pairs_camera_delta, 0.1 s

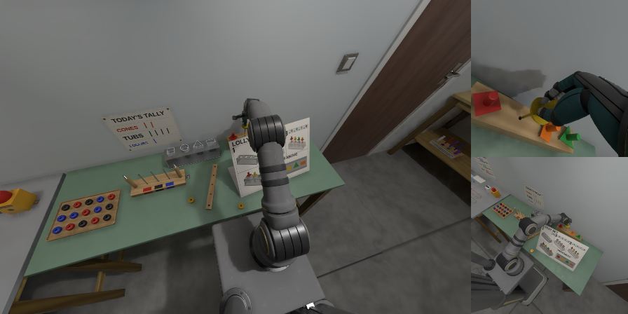R 53 -187 888, 0 61 80, -7 -79 60, 7, tips 13 30 104, 18 47 104, 3 52 105. Base. Camera 757, 0 -60 -80

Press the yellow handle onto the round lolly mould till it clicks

position x=+0 y=+0 z=+0 rotation rx=+0.1 ry=+0.0 rz=+0.1 grip=-7 thumb thumb_x=+0 thumb_y=+11 thumb_z=-4 index index_x=-1 index_y=-5 index_z=-2 middle middle_x=+0 middle_y=-7 middle_z=-3 | base forward=+0 left=+0 turn_left=+0.0
